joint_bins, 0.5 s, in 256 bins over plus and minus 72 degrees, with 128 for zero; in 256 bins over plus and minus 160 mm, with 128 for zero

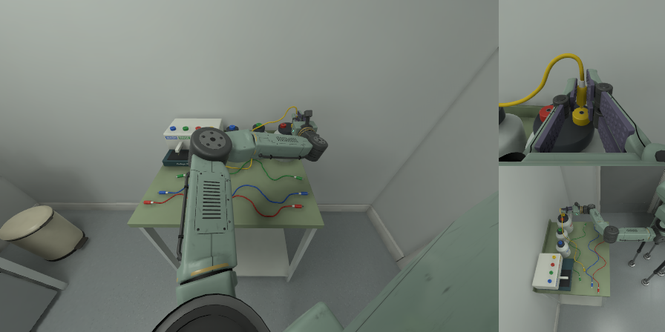R joints 14 104 106 91 -9 -74 72, 742 -585 228, 88 -47 1, -47 -88 2, 12. Torso joints 619. Base. Head -30 41. Camera 229 -42 556, 65 -38 -66, -50 -87 0

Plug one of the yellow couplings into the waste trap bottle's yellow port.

129 126 131 127 129 129 126 0 127 128 128 128 128 128
